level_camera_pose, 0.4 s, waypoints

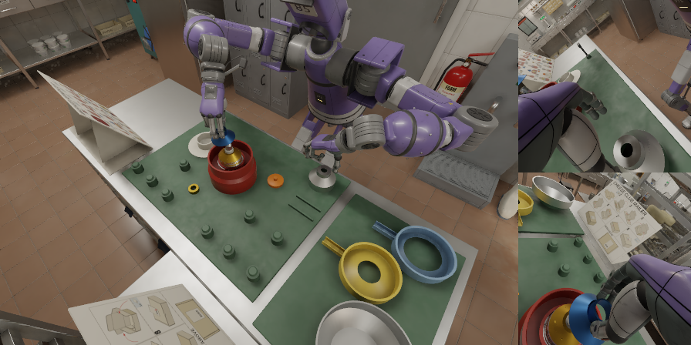R -133 498 585, 0 100 -1, -11 -1 -99, 29, tips 15 24 124, 24 67 125, 6 68 125, -10 42 58. L 181 603 543, -2 100 0, 72 2 -69, 86, tips 15 4 124, 23 -98 125, 6 -97 125, -10 -40 66. Base. Camera 1585, -3 77 64, 100 4 0
R467624396500600499489499401029t500500500i500500500m500500500r500500500 L545651386498600500572502431086t500500500i500500500m500500500r500500500 B500500500

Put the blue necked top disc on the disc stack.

R470626396500600499489499401014t501507499i499496499m500498499 L549656385499600501569501427086m500499500
